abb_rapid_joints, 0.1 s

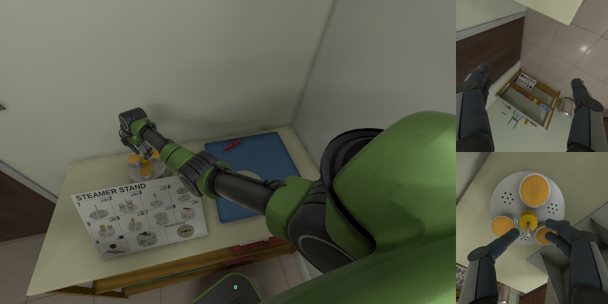R joints -15 51 45 12 -60 160, 768 -11 168, -4 -2 -100, -84 -54 5, 41, tips 0 -29 145, 12 29 147, -12 29 146. L joints 35 20 96 -25 -110 -44, 531 584 169, 49 30 -81, -87 19 -46, 126, tips 0 75 145, 12 -74 147, -12 -74 147. Torso joints 709. Base. Head -33 51. Camera 99 -39 869, 52 -34 -78, -54 -84 0
T_ROB_R: MoveAbsJ [-15.5,50.5,44.9,11.9,-59.9,160.4], vmax, fine, tool0;
T_ROB_R: g_MoveTo 40.9;
T_ROB_R: Set_thumb [0.0,-29.3,145.3];
T_ROB_R: Set_index [11.5,28.8,147.0];
T_ROB_R: Set_middle [-11.5,28.7,146.2];
T_ROB_L: MoveAbsJ [35.2,19.6,96.1,-24.7,-110.0,-43.8], vmax, fine, tool0;
T_ROB_L: g_MoveTo 126.1;
T_ROB_L: Set_thumb [0.0,75.2,145.4];
T_ROB_L: Set_index [11.5,-74.1,146.5];
T_ROB_L: Set_middle [-11.5,-74.1,146.5];
Set_torso [709.2];
Set_base [0.0,0.0,0.0];
Set_head [-33.0,51.4];

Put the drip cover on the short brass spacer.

T_ROB_R: MoveAbsJ [-12.8,41.2,67.0,12.4,-73.0,160.5], vmax, fine, tool0;
T_ROB_R: g_MoveTo 41.2;
T_ROB_R: Set_thumb [0.0,-28.8,145.2];
T_ROB_R: Set_index [11.5,28.3,147.0];
T_ROB_R: Set_middle [-11.5,28.8,146.1];
T_ROB_L: MoveAbsJ [35.1,19.5,96.2,-24.7,-110.1,-43.8], vmax, fine, tool0;
Set_base [-0.1,-0.1,0.0];
Set_head [-33.2,51.4];
